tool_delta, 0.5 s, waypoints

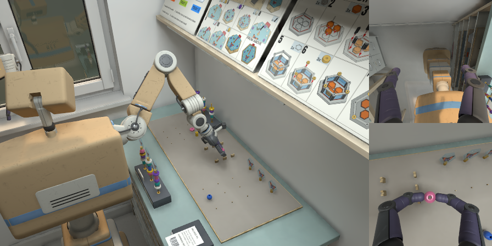R 134 904 1098, 51 86 10, 20 -1 -98, 18, tips 0 -19 129, 0 16 130. L -733 681 1148, 0 100 0, 91 0 42, 126, tips 0 75 146, 0 -74 147. Base. Camera 1001, -3 56 83, 100 5 0

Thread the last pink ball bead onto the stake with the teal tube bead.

R520383465521500467485t500504499i500493497 L500500500500500500500 B500500500
